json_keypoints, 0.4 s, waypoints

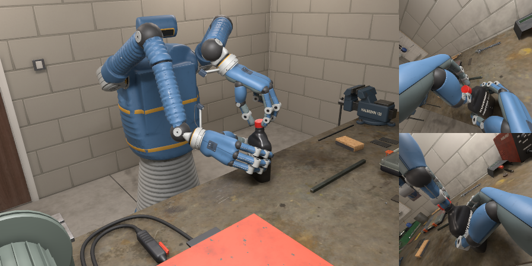R 851 -47 1021, 27 90 -35, 96 -28 0, 110, tips 26 7 198, 36 143 200, 7 143 199, -22 142 193. L 851 -46 1145, 8 14 -99, -86 -49 -14, 28, tips 27 -48 197, 41 -100 199, 11 -104 199, -19 -69 90. Camera 1693 -902 1594, -76 53 -38, 58 81 -5
{"right": {"points": [818.8, -154.7, 1062.4, 788.5, -28.5, 1020.4, 913.0, -65.3, 1020.6], "thumb": [26.2, 7.3, 198.4], "index": [36.4, 142.7, 199.8], "middle": [6.6, 143.4, 199.2], "ring": [-22.2, 141.8, 193.4]}, "left": {"points": [841.2, -63.6, 1263.2, 830.3, -58.2, 1141.4, 871.8, -34.6, 1148.3], "thumb": [26.9, -47.7, 197.3], "index": [41.2, -99.8, 199.1], "middle": [11.1, -103.7, 199.4], "ring": [-18.6, -69.0, 90.0]}}

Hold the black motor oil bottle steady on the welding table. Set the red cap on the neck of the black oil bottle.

{"right": {"points": [818.5, -156.0, 1063.5, 795.3, -31.7, 1022.1, 905.4, -64.2, 1022.2], "thumb": [28.6, 35.3, 197.5], "index": [36.7, 129.0, 200.1], "middle": [7.1, 133.7, 198.4], "ring": [-21.8, 137.5, 193.5]}, "left": {"points": [851.6, -47.0, 1256.0, 838.1, -53.9, 1135.8, 866.7, -37.4, 1136.2], "thumb": [26.6, -64.8, 193.3], "index": [40.2, -93.6, 197.5], "middle": [10.4, -91.8, 195.4], "ring": [-18.6, -69.0, 89.0]}}
